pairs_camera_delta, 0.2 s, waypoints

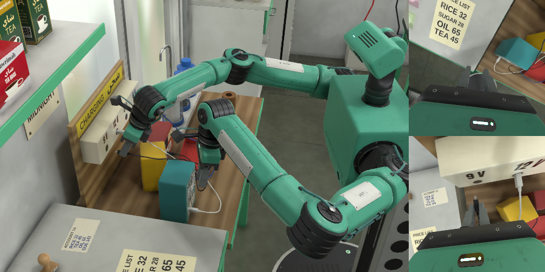R -244 45 1474, -44 68 59, 20 -56 80, 11. L -7 113 1297, -17 81 56, -11 -58 80, 30. Base. Camera 1148, 1 -81 -59

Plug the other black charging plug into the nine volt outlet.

R: position x=-2 y=-1 z=+1 grip=-11 | L: position x=+0 y=+0 z=+0 rotation rx=-0.1 ry=+0.0 rz=+0.0 | base forward=+0 left=+0 turn_left=+0.0
